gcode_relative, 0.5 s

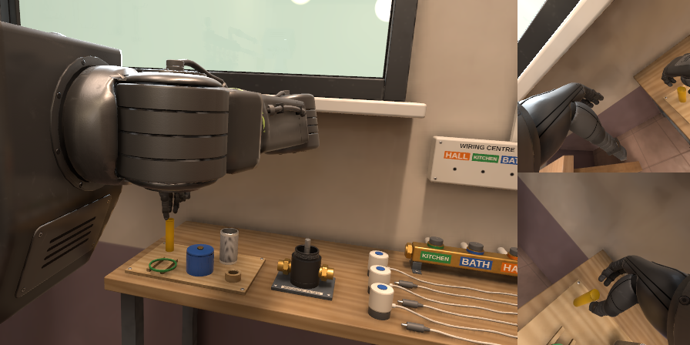R 579 -7 99, 0 0 -100, 100 9 0, 37, tips 12 14 105, 20 64 105, 5 64 105, -8 34 56, -18 33 50. L 544 165 259, 0 0 -100, -100 0 0, 81, tips 13 10 103, 18 -89 104, 3 -90 105, -11 -90 102, -24 -88 86. Base. Camera -262 -338 387, 97 14 -20, 15 -99 5

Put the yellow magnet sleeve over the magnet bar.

T1 G91 G1 X0.1 Y-0.5 Z-17.9 A-0.2 B-0.3 C0.4 S19.0
T1 M100 (thumb) 0.2 7.4 0.1
T1 M100 (index) 0.0 -5.7 0.0
T1 M100 (middle) 0.0 -7.2 0.0
